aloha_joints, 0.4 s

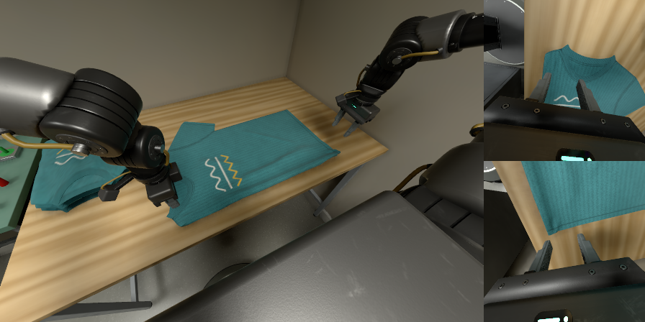R joints -17 122 -4 108 -53 19 29, 409 -576 926, 11 0 -99, 99 2 11, 50. L joints 119 5 -106 126 -66 10 -58, 395 48 926, 11 0 -99, 99 3 11, 50. Torso joints 642. Base. Head -25 51. Camera 119 -32 1332, 58 -27 -77, -42 -91 0
[2.077, 0.079, -1.854, 2.193, -1.143, 0.183, -1.021, 0.45, -0.295, 2.123, -0.067, 1.889, -0.922, 0.325, 0.505, 0.45, 0.642, 0.000, 0.000, 0.000, -0.434, 0.885]

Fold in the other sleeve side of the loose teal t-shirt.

[2.071, 0.121, -1.869, 2.023, -1.147, 0.339, -1.217, 0.45, -0.483, 2.246, 0.042, 1.736, -0.929, 0.487, 0.501, 0.45, 0.642, 0.000, 0.000, 0.000, -0.434, 0.884]
